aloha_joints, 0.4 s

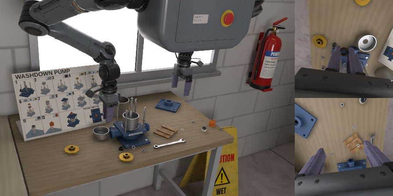R joints 70 53 -107 109 -62 -22 53, 362 -273 986, 0 -1 -100, -100 0 0, 94. L joints 66 30 -115 108 -59 -31 73, 300 133 935, 0 0 -100, 100 0 0, 20. Torso joints 646. Base. Camera -747 577 1570, 78 -47 -42, -48 -87 9
[1.149, 0.527, -2.008, 1.880, -1.032, -0.539, 1.281, 0.21, 1.227, 0.926, -1.873, 1.910, -1.085, -0.382, 0.920, 1.00, 0.646, 0.000, 0.000, 0.000]

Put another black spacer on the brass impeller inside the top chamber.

[1.246, 0.372, -1.896, 1.890, -1.237, -0.424, 1.493, 0.15, 1.227, 0.927, -1.873, 1.910, -1.085, -0.382, 0.920, 1.00, 0.646, 0.000, 0.000, 0.000]
